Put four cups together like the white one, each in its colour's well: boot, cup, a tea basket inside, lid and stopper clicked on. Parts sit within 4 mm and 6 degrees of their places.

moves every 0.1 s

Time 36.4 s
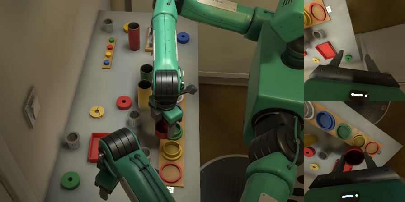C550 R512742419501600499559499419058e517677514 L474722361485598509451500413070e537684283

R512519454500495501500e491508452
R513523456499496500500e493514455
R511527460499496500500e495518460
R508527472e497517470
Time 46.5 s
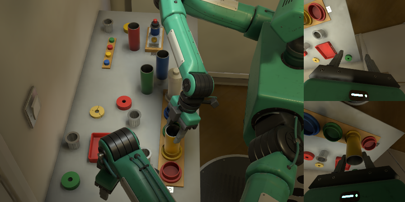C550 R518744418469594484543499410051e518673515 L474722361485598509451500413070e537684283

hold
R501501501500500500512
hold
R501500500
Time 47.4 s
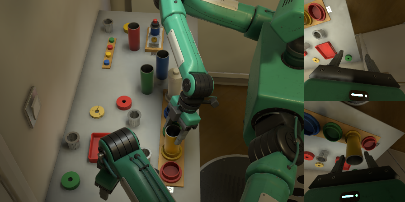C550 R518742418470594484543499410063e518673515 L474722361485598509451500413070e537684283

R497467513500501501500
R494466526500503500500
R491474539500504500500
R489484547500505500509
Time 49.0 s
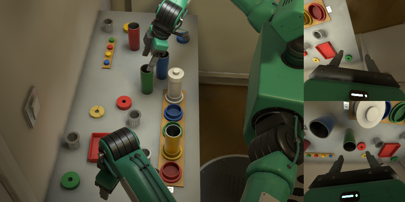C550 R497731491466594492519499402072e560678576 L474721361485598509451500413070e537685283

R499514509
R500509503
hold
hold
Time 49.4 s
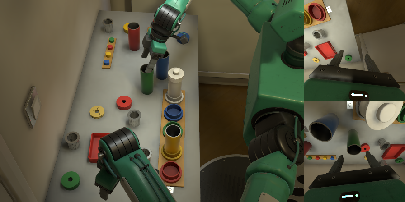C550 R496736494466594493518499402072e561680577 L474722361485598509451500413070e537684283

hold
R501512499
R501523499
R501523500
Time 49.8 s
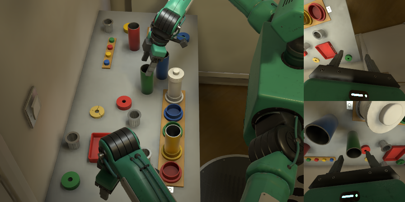C550 R496740493466594493518499402072e560683577 L474722361485598509451500413070e537684283

R501517501e499507501
R502511501e500503501
R502506500500500500473
R501503500
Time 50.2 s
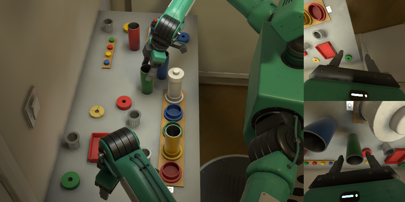C550 R497747493466594493518499402072e560685577 L474722361485598509451500413070e537684283

hold
R501500501
hold
R501500501500500500493
R501500501500500500504
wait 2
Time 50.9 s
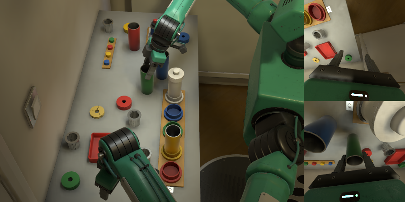C550 R496747493466594493518499402051e560685577 L474722361485598509451500413070e537684283

R502487499
R504474495
R508465483
R513463470
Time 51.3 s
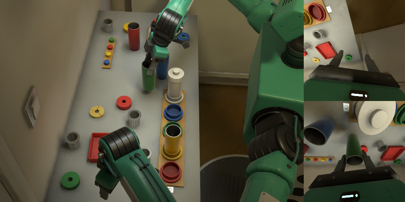C550 R499736488466594493518499402051e559681576 L474721361485598508451500413070e537684283

R517469460e477475479
R520478456
R521484454
R522488453
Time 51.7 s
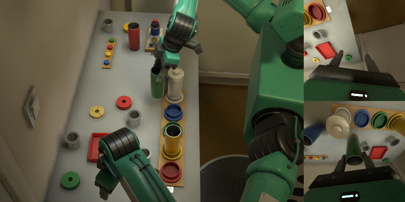C550 R507727469466594494518500402051e547671564 L474722361485598509451500413070e537684283

R522491452
R522495452
R522500451
R521505454e473490453
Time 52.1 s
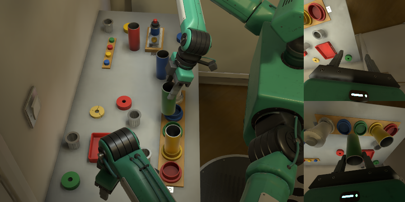C550 R516726447467594494518500402051e533665545 L474722361485598509451500413070e537684283

R516512466
R510516480
R505515492
R502509499
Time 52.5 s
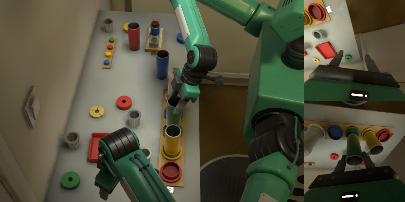C550 R520733439467594494518500402051e527665533 L474722361485598509451500413070e537684283

R502504501
hold
hold
R501499501
hold
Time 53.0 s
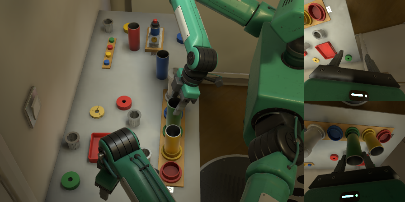C550 R520733439467594493518500402051e526666533 L474722361485598509451500413070e537684283

hold
hold
hold
R501506501
R501513501500499501500
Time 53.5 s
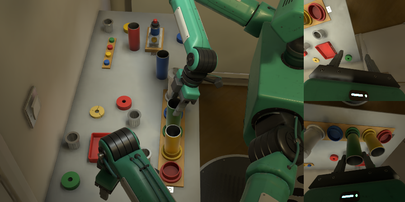C550 R520734439467594493518500402051e526667533 L474722361485598509451500413070e537684283

R502515501
R502513501
R502512500
R501512500
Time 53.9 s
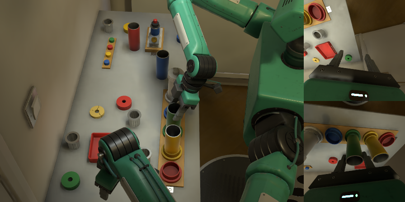C550 R520742439466594493519500402051e525670532 L474722361485598509451500413070e537684283

R501509501
R501506501
hold
hold
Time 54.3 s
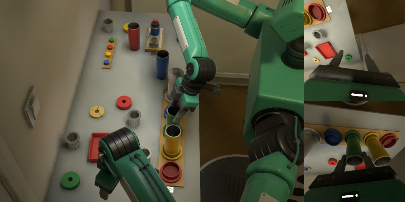C550 R520744439466594493519500402051e524672532 L474722361485598509451500413070e537684283

R501501501499501500512
hold
R501501501500500500500
R501499500
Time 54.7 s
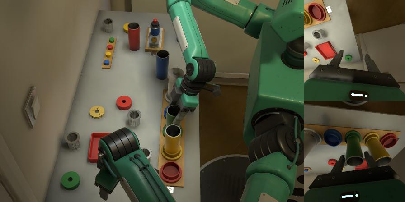C550 R520745439466594493518499402063e524673532 L474722361485598509451500413070e537684283

hold
hold
hold
R501487502
R500474504
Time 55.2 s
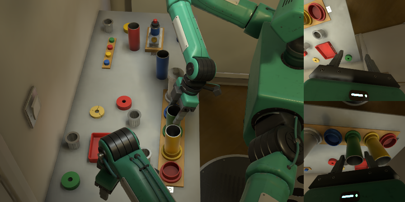C550 R520742439466594493518499402063e524672532 L474722361485598509451500413070e537684283

R497465514
R494462526500501500500
R491468537500503500500
R488477545500503500500e531495542
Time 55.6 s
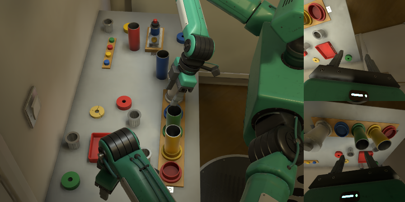C550 R517728449466594494516499401063e533665545 L474722361485598509451500413070e537684283

R486485548500503500500e534499544
R486489549500503500509
R486492550500503500500
R485495551500504500500
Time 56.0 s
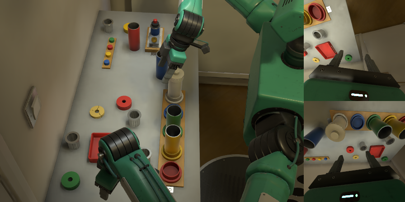C550 R510723471466594495512499401072e549667564 L474722361485598509451500413070e537684283

R485497551501504500500
R486498550501503501500
R486499550500503501500e535510525
R486501551500504500500
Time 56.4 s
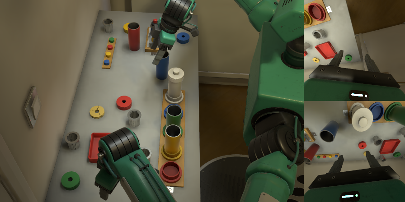C550 R503722493465594496507499400072e564672577 L474722361485598509451500413070e537685283

R486502551500504500500
R486502551501503500500
R486502550501503500500
R485503550500503500500
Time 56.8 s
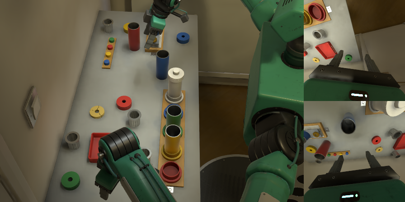C550 R496723515466594499502499400072e577678585 L474721361485598509451500413070e537684283

R485504550500503500500
R486504550500504500500e518505507
R486505550501504501500
R486507549501503501500
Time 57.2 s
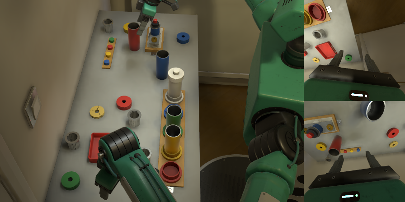C550 R489726538465594500497499400072e585681588 L474721361485598509451500413070e537684283

R486511549500503500500
R487513546500503500500
R490516535501503500500
R494516523
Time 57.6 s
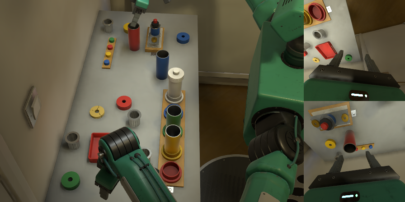C550 R483732557466594502493499400072e588685589 L474721362485598508451500413070e537684283

R497513511
R500509503
hold
hold
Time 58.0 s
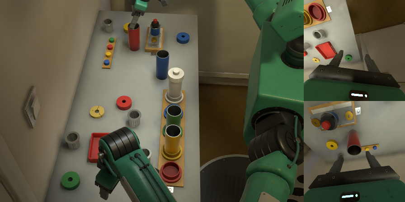C550 R482737560466594503492500400072e588687590 L474721361485598508451500413070e537684283

hold
R501499500
R501501500
R501511500
R501520499
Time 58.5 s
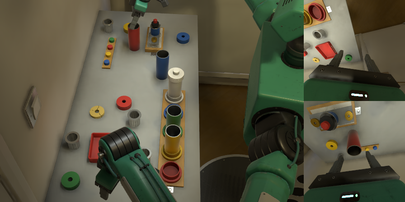C550 R482739560466594503492500400072e588688590 L474721361485598509451500413070e537684283

R501522499e499503500
R500518500
R500510500
R502506500499500500472
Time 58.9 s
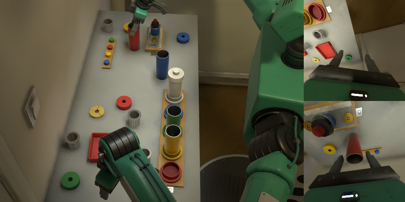C550 R482747560466594503492500400072e588689590 L474721361485598508451500413070e537685283

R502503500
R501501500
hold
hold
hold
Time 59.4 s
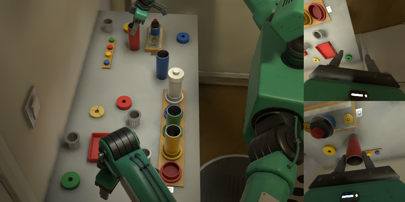C550 R482748560466594502492499400051e588690590 L474721361485598509451500413070e537685283

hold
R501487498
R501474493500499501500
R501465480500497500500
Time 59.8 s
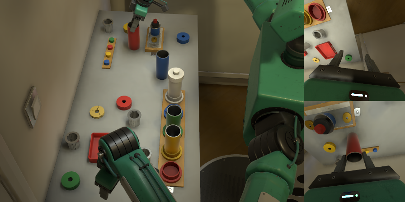C550 R482741558465594501493499400051e588688590 L474721362485598508451500413070e537685283

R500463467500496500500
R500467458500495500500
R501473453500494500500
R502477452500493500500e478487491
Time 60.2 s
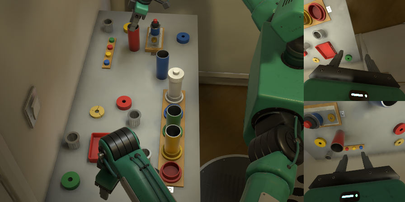C550 R482727539465594499502499400044e582683587 L474721361485598508451500413070e537685283

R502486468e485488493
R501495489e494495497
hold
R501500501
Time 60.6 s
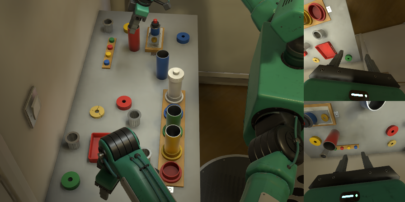C550 R482725533466594498504499400044e578680586 L474722361485598509451500413070e537685283

hold
R501499500
R501494505500501500500
R501488513500502500528
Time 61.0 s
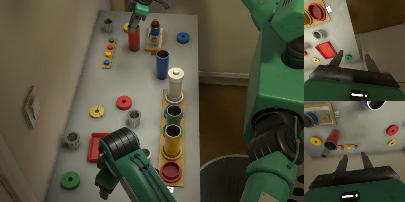C550 R482724534466594498504499400044e578680586 L474722361485598509451500413070e537685283

R501493526500503500500
R501504538500505500500
R501515544500506500500
R501521543500506500500
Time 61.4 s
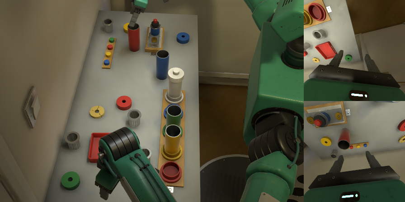C550 R482725549466594500497499400072e584683588 L474721361485598509451500413070e537685283

R501523532500504500500
R501522519501502500500e505506502
R501517509501502500500e502503501
R500510503e499502500
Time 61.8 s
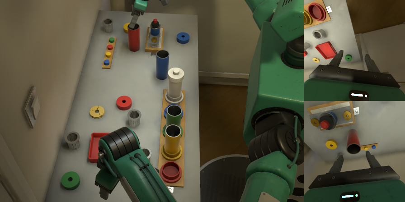C550 R482736559466594502492500400072e588686589 L474721361485598509451500413070e537685283

R501505500
hold
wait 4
R500499499
hold
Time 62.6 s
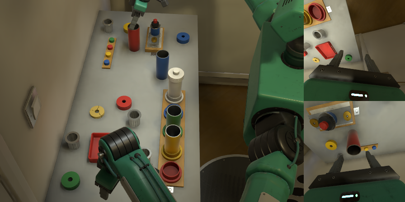C550 R482737559466594502492500400072e588686589 L474721361485598508451500413070e537685283

R501499499
hold
hold
R501511500
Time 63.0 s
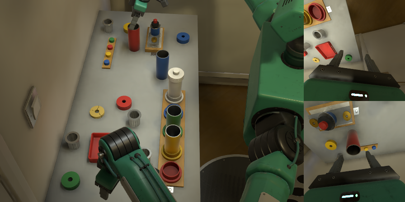C550 R482736558466594502492500400072e588686589 L474721361485598508451500413070e537685283

R502522500
R502523501
R501517501
R501511500
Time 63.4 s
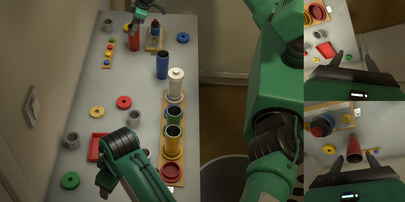C550 R482746559466594502492500400072e588689590 L474721362485598508451500413070e537685283

R501506499500499501472
R501503499
R501501500500500500500
hold
hold
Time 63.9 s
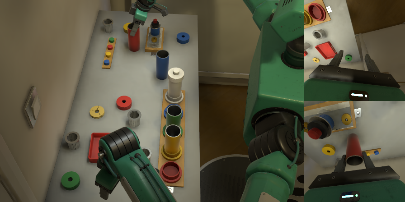C550 R482748558465594502492500400051e588690590 L474721361485598509451500413070e537685283

hold
hold
R501488497
R501475493500499500500
R500464480500497500500
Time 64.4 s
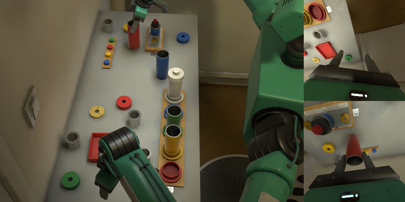C550 R482741556466594502493499400051e588689590 L474721362485598508451500413070e537685283

R500462467500495501500e487485495
R501466458500494501500e483483493
R501471454500494500500
R502477452500494500500 L501500500
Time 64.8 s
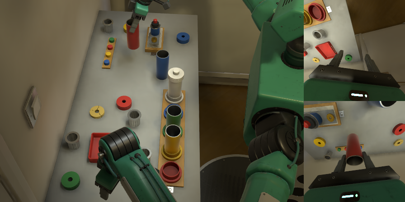C550 R482727537465594499502500400051e581682587 L474721361485598508451500413070e537685283

R502480450500493500500
R504482449500493500500
R504482449499493500500e475485486
R505484449499493500500
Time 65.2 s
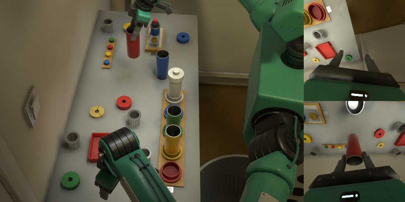C550 R483720518466594495511499401051e571677582 L474722361485598508451500413070e537685283

R506486449500493500500
R508487448500493500500
R508488448500493500500
R509489449500493500500e473486478
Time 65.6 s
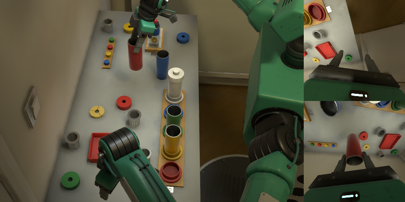C550 R486715495467594492522500402051e559671574 L474722361485598508451500413070e537685283

R510489449499492501500e474485475
R511489449499492501500
R512490449500493500500
R513490449500493500500
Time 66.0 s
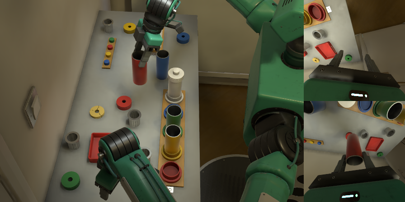C550 R491710469467594488534500406051e547665562 L474722361485598508451500413070e537685283

R513491449499493500500
R514492450499493500500e477487466
R515492450500492500500
R517492450500492500500
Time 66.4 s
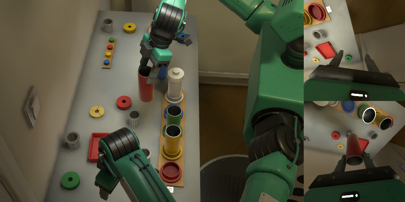C550 R496707449469594485543499410051e537659547 L474722361485598509451500413070e537685283

R517493450500493500500
R518494450499493500500
R519494451499493501500
R520496452500493501500e487490458
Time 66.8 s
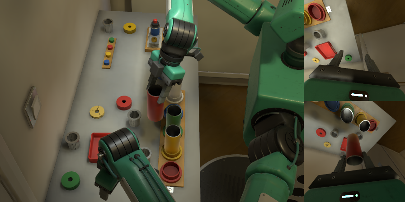C550 R503705427471594481552499415051e529655529 L474722361485598509451500413070e537685283

R521498451500493500500e488491456
R522501451499493500500e489495456
R522506453499493500500
R519517461500494500500
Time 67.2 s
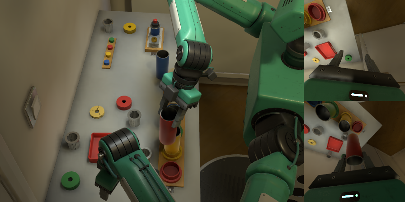C550 R513707403473594478562499422051e525652509 L474722361485598509451500413070e537684283

R516529470500495500500
R509540484499497500500
R504546496
R502542501
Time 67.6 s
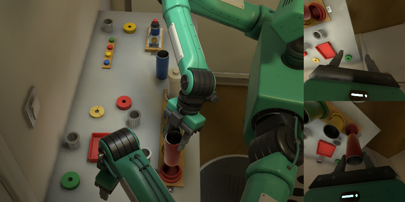C550 R516725396474594477565499424051e520659500 L474722361485598509451500413070e537684284

R501531502
R502519501
R502510501
R501504501
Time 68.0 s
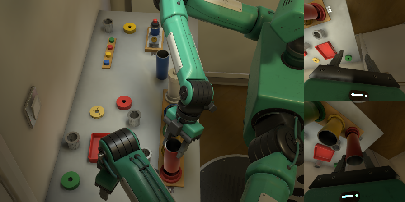C550 R516733396474594477565499424051e519664499 L474722361485598509451500413070e537684283

R501500501
hold
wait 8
R501506501
R501512501
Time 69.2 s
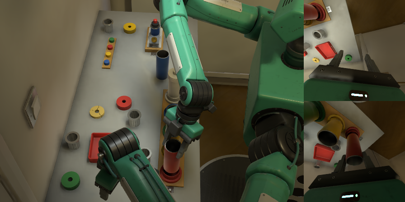C550 R516735397474594477565499424051e518665499 L474722361485598509451500413070e537684283

R502514501
R502513501
R501512501
R501512501
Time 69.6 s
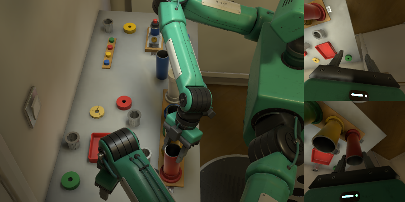C550 R516741397474594477565499424051e517668498 L474722361485598509451500413070e537684283

R501510501
R501506501
hold
hold
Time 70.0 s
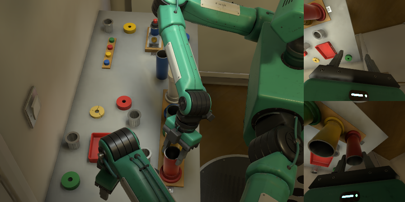C550 R516744397474594477565499424051e517669498 L474722361485598509451500413070e537684283

R501500500500500500512
hold
hold
hold
R502499501
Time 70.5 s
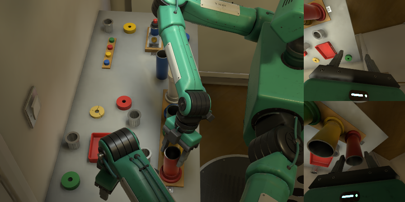C550 R516744396474594477565499424063e517670498 L474722361485598509451500413070e537684283

hold
hold
hold
R501487502e503490501
